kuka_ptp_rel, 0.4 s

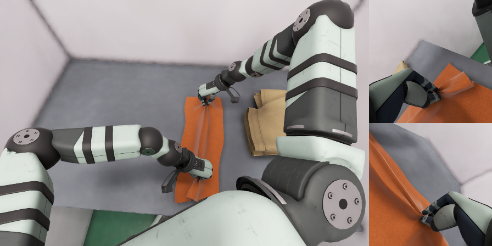R joints 117 39 -2 92 -24 -22 -86, 485 -308 883, 0 0 -100, 51 86 0, 0, tips 14 28 104, 18 42 105, 3 39 105, -11 38 102. L joints 81 -1 74 108 42 4 -109, 221 -143 883, 1 0 -100, 52 85 0, 2, tips 12 -27 105, 18 -41 105, 3 -41 106, -11 -39 103. Torso joints 793. Base. Head -26 60. Camera 115 -32 1509, 44 -21 -87, -44 -90 0

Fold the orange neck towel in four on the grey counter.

R: PTP_REL {A1 5.02, A2 -0.32, A3 -1.71, A4 2.04, A5 1.03, A6 -1.66, A7 0.98}
R: GRIP(0.3)
L: PTP_REL {A1 2.38, A2 0.43, A3 3.21, A4 2.80, A5 2.50, A6 -0.83, A7 3.54}
L: GRIP(0.0)
L: SET_index({index_x -0.8, index_y 0.4, index_z -1.1})
